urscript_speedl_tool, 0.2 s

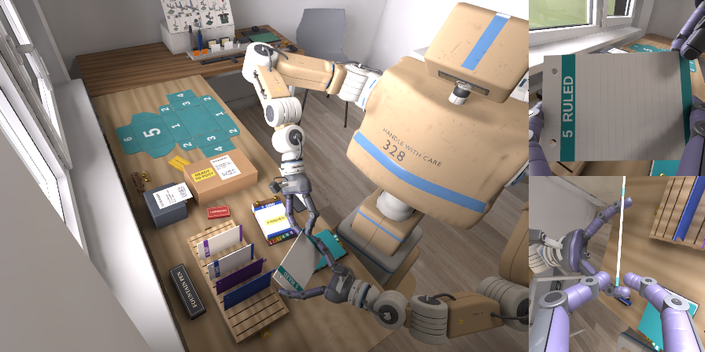R 146 668 451, 21 69 -69, -58 66 49, 14, tips 0 -16 146, 0 15 146. L 136 728 387, -79 24 56, 52 -20 83, 126, tips 0 79 142, 0 -81 141. Base. Camera 914, 5 72 69, 100 -7 0

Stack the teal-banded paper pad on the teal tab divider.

speedl(in_tool([-0.003, -0.002, -0.019, 0.00, 0.00, 0.00]), a=5) # right
rq_move(227) # right
set_thumb([0.000, 0.000, 0.000]) # right
set_index([0.000, 0.000, 0.000]) # right
speedl(in_tool([0.000, 0.000, 0.000, 0.00, 0.00, 0.00]), a=5) # left
rq_move(0) # left
set_thumb([0.000, -0.013, 0.005]) # left
set_index([0.000, 0.018, 0.002]) # left
set_base([0.000, 0.000, 0.00])
